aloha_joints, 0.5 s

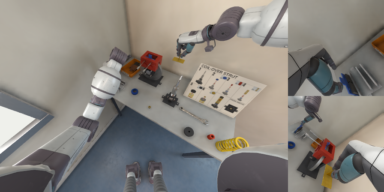R joints -36 116 43 117 78 -27 8, 688 -271 349, 27 -6 -96, 67 73 14, 0, tips 22 48 153, 25 66 156, 9 55 83. L joints 48 13 -26 98 -18 -115 59, 727 218 150, -10 13 -99, -62 -78 -4, 28, tips 21 -24 153, 22 -92 155, 9 -54 93. Torso joints 518. Base. Camera 158 -4 717, 54 -4 -84, -7 -100 0
[0.842, 0.231, -0.456, 1.712, -0.307, -2.001, 1.032, 0.24, 0.021, -0.024, 0.153, 0.022, -0.092, 0.155, 0.009, -0.054, 0.093, -0.621, 2.027, 0.746, 2.039, 1.354, -0.471, 0.145, 0.00, 0.022, 0.048, 0.153, 0.025, 0.066, 0.156, 0.009, 0.055, 0.083, 0.518, 0.000, 0.000, 0.000]

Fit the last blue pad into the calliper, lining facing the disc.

[0.797, 0.124, -0.353, 1.671, -0.489, -2.006, 0.953, 0.23, 0.021, -0.024, 0.153, 0.022, -0.091, 0.154, 0.009, -0.054, 0.093, -0.623, 2.027, 0.745, 2.039, 1.353, -0.470, 0.144, 0.00, 0.023, 0.053, 0.152, 0.026, 0.061, 0.154, 0.009, 0.054, 0.083, 0.518, 0.000, 0.000, 0.000]
